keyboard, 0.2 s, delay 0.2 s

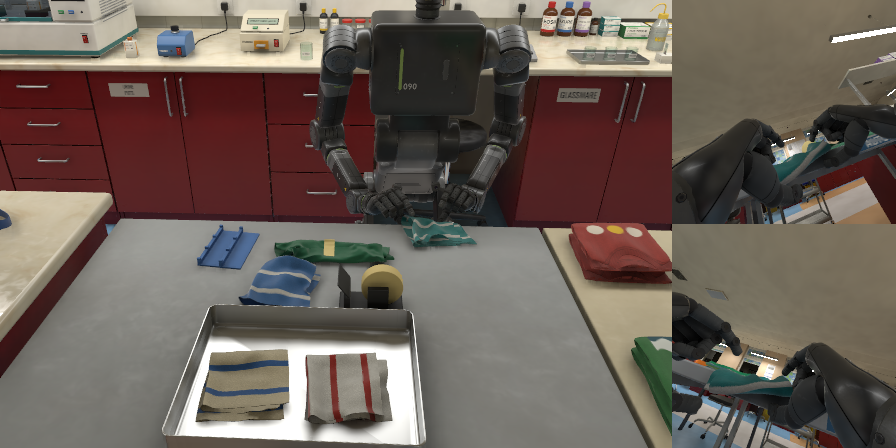R 180 711 1229, 51 28 -81, -1 -94 -33, 29, tips 15 16 124, 15 76 125, 6 44 73, -10 40 65, -21 39 59. L 265 721 1276, -55 26 -79, 1 95 31, 41, tips 15 -8 124, 15 -86 125, 6 -43 74, -10 -41 66, -21 -39 60. Base. Camera 1520, 0 51 86, 100 0 0

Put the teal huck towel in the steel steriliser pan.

R> d1 r3 i1 x5 thumb -1 -5 1 index -1 5 1 middle 0 0 3 ring -1 -1 2 little 0 -1 1 L> a3 s3
